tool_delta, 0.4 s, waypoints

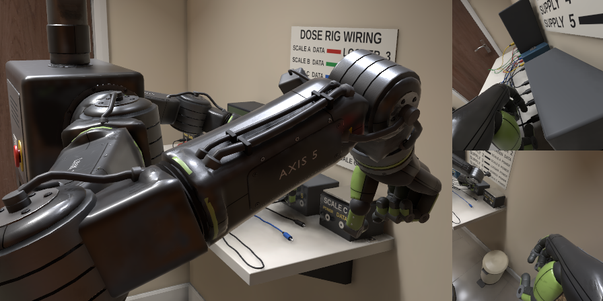R 173 243 561, -11 97 21, 74 -6 67, 10, tips 18 29 106, 17 65 108, 6 43 74, -10 40 66, -21 39 60. L 158 469 1285, 7 95 29, 50 22 -84, 12, tips 16 -28 106, 17 -66 108, 6 -45 68, -10 -42 59, -22 -41 53. Base. Camera 504, 0 25 97, 100 -1 0

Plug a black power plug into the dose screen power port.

R501499500500500500501t500500500i500500499m500500500r500500500l500500500 L446498458489506536498t501499500i500501500m500501505r500500505l500501505 B500500500
